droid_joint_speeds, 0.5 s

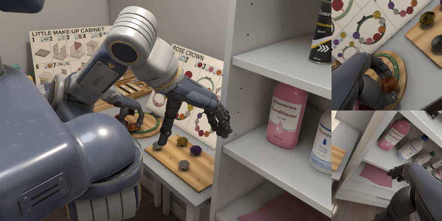R joints -62 97 23 127 -112 -111 -48, 300 -210 337, 0 0 -100, 91 -42 0, 96, tips 15 -12 123, 21 106 124, 4 106 125, -13 107 122, -28 104 102. L joints 60 63 -81 90 54 -60 13, 565 261 47, 2 -1 -100, -97 25 -3, 33, tips 16 -22 124, 24 -69 125, 6 -69 125, -11 -43 56, -22 -42 51. Torso joints 521. Base. Camera -132 -530 678, 66 59 -48, 67 -75 0

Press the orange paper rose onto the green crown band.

[0.00, 0.00, 0.00, 0.00, 0.00, 0.00, 0.00, 0.00, 0.000, 0.000, 0.000, 0.000, 0.000, 0.000, 0.000, 0.000, 0.000, 0.000, 0.000, 0.000, 0.000, 0.000, 0.000, 0.01, -0.01, -0.01, 0.00, -0.01, 0.01, 0.00, 0.61, -0.005, 0.067, 0.019, 0.003, -0.036, 0.008, 0.001, -0.035, 0.011, 0.000, 0.000, 0.000, 0.000, 0.000, 0.000, 0.000, 0.000, 0.000, 0.000]
